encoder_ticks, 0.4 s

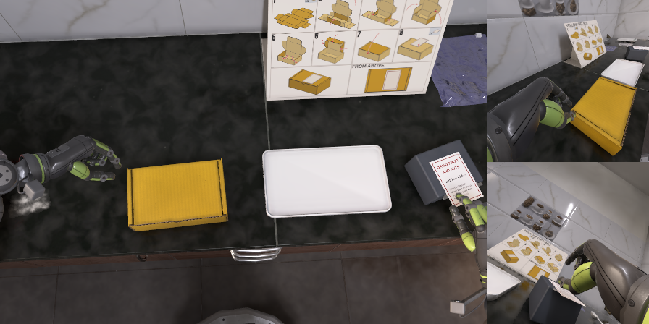R joints -27 35 39 97 -28 37 78, 412 -502 974, 91 17 -38, 38 6 92, 16, tips 15 25 124, 15 69 125, 6 44 74, -10 40 66, -22 39 60. L joints 68 52 -68 70 127 -57 -24, 567 223 970, -19 -56 -81, -82 54 -18, 2, tips 15 -34 124, 16 -59 125, 6 -44 75, -10 -40 66, -22 -40 59. Torso joints 419. Base. Camera 253 -22 1842, 33 -4 -94, -11 -99 1
1745,2451,2497,3153,1730,2474,2938,16,15,25,124,15,69,125,6,44,74,-10,40,66,-22,39,60,2827,2640,1274,2846,3488,1396,1771,2,15,-34,124,16,-59,125,6,-44,75,-10,-40,66,-22,-40,59,419,0,0,2048

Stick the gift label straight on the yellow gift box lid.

1807,2487,2539,2901,1760,2723,2903,16,15,24,124,15,69,125,5,43,74,-10,40,66,-21,39,60,2826,2637,1305,2854,3475,1364,1606,3,15,-34,124,16,-60,125,7,-44,74,-10,-41,66,-22,-40,59,419,0,0,2048
